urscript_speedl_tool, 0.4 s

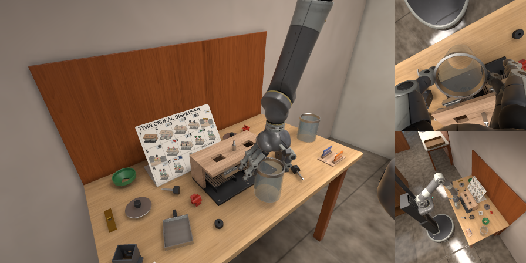R 233 514 604, 0 100 0, -100 0 -7, 98, tips 0 -62 176, 30 102 173, 0 59 178, -30 102 173. Base. Camera 678, -4 48 88, 100 8 0

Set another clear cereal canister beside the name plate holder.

speedl(in_tool([-0.154, -0.225, -0.057, 0.00, 0.00, 0.00]), a=5)
rq_move(117)
set_thumb([0.000, 0.000, 0.000])
set_index([0.000, -0.006, 0.002])
set_middle([0.000, 0.000, 0.000])
set_ring([0.000, -0.009, 0.004])
set_base([0.000, 0.000, 0.000])
